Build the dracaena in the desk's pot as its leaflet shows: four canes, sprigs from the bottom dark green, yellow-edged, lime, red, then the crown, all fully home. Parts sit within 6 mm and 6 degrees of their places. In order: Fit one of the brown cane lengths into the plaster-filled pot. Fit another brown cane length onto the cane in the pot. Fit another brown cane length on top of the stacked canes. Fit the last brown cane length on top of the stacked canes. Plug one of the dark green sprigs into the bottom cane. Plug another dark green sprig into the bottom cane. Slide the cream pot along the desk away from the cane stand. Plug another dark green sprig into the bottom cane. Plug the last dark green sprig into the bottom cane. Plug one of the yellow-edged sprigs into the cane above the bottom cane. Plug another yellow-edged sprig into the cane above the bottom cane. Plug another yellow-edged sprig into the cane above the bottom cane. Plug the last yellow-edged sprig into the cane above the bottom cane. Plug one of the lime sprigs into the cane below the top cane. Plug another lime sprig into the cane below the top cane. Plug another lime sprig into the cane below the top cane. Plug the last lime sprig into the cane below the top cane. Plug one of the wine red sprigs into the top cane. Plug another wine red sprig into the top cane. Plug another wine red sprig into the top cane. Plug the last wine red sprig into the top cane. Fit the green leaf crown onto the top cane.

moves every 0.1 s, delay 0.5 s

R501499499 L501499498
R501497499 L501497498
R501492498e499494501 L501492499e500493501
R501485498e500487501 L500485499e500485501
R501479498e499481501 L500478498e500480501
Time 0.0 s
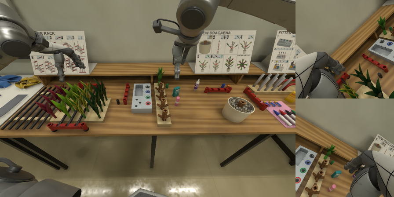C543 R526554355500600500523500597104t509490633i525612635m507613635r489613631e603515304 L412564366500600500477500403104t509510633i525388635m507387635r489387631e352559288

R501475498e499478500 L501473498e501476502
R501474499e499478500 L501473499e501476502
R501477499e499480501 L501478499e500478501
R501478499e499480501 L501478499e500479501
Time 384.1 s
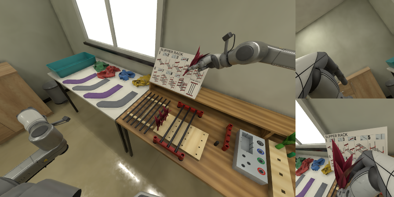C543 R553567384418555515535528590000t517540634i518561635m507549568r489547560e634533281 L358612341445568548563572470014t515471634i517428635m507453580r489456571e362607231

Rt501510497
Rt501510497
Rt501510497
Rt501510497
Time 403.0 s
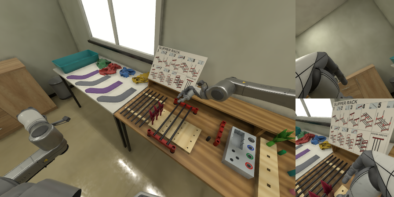C543 R545618375433574503519513597014t515529634i516572636m507547580r489544571e631553286 L358612341445568548563572470014t515471634i517428635m507453580r489456571e362608231

R482530508503500496500
R486521505503500498500
R491513502502500499500
R497505501
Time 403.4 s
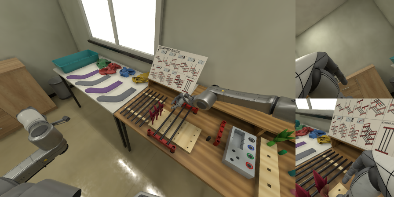C543 R539638382441580506517505598014t515529634i516572636m507547580r489544571e622563295 L358611341445568548563572470014t515471634i517428635m507453580r489456571e362607231

R499501499
hold
hold
R497503500t500502500i500498500
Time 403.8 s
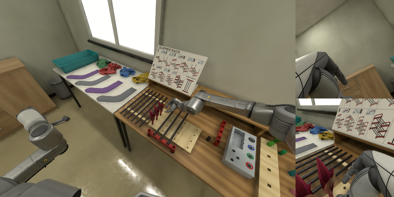C543 R532651385444582509516500599014t515529634i516572636m507547580r489544571e613574300 L359612341445568548563572470014t515471634i517428635m507453580r489456571e362607231

R494507500
R492510500501500499500t501507498i501493498m500500499r500500499
R491511500t500502500i500498500m500500501r500500501
R491512500t500503499i500497499m499500500r500499500
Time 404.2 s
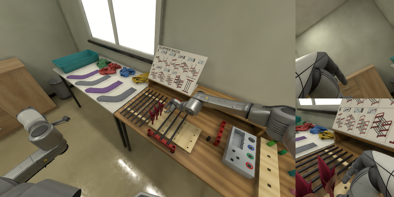C543 R531652386444583509516500599014t515529634i516572636m507547580r489544571e612575300 L359611341445568548563572470014t515471634i517428635m507453580r489456571e362607231

R491512500t500505499i500495499m500500498r500500498
R492511500t500498500i500501500m500500501r500501500
R494509500t500501500i500499500m500500501r500501500
R497505500t499496501i499504501r500500502
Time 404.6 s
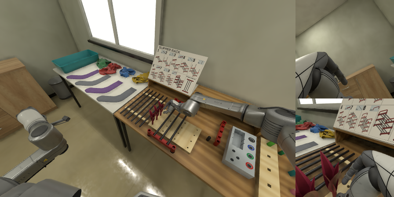C543 R528655386445583509516499599008t516534633i517568635m507547579r489544571e610578301 L359612341445568548563572470014t515471634i517428635m507453580r489456571e362607231

R500501499
hold
hold
Rt500501500i500499500
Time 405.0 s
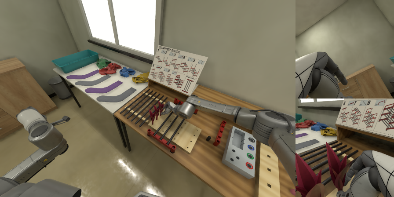C543 R524661387445583509516499599006t516535633i517566634m507547579r489544570e605582302 L359612341445568548563572470014t515471634i517428635m507453580r489456571e362607231

Rt501504500i501496500
hold
Rt500504500i500496500
Rt501503500i500496500
Rt500503500i500496500
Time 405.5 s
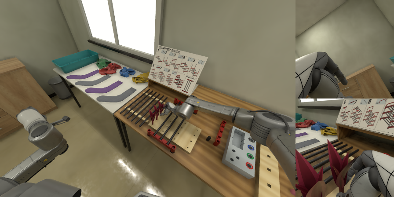C543 R524662387445583510516499599009t516532634i516569635m507547580r489544572e604584302 L359611341445568548563572470014t515471634i517428635m507453580r489456571e362607231

Rt500503500i500496500
Rt500502499i500498499r500500499
Rt500506498i501494498m500500497r500500497
Rt500507497i501493497
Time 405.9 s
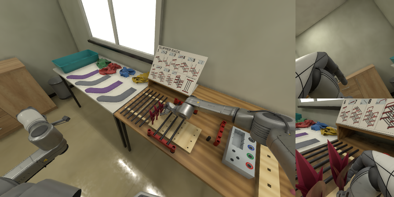C543 R524662387445583510516499599003t516537634i517564635m507547580r489544572e604584302 L359612341445568548563572470014t515471634i517428635m507453580r489456571e362607231

R500498499t500508498i501493498m500500496r500500497
R500494499t500508498i501493498m500500497r500500497
R500489498t500508498i501493498m500500497r500500497
R501486498t500508498i501492498m500500497r500500497
R501485499t500508497i501491497m500500497r500501497
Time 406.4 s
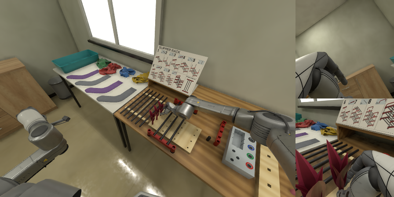C543 R524662387445583510516499599000t517538634i517562635m507547578r489544570e604584302 L359612341445568548563572470014t515471634i517428635m507453580r489456571e362607231

R502484501500500499500t501509497m500500497r500501497
R504483503t501510497m500500497r500501497
R506479505500501498500t501510497m500500497r500501497
R508474507500501496500t501510497i502491497m500500497
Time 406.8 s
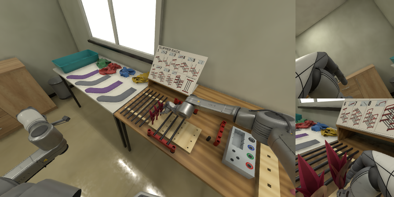C543 R524659387445583510516499599000t517539634i517561635m507548575r489544566e605583302 L359612341445568548563572470014t515471634i517428635m507453580r489456571e362607231

R510466510500501494500t501510497m500501497r500501499
R511459512500502492500t501510497r500501499
R510452513500504491500t501510497i501490496
R509449513500504490500t501510497
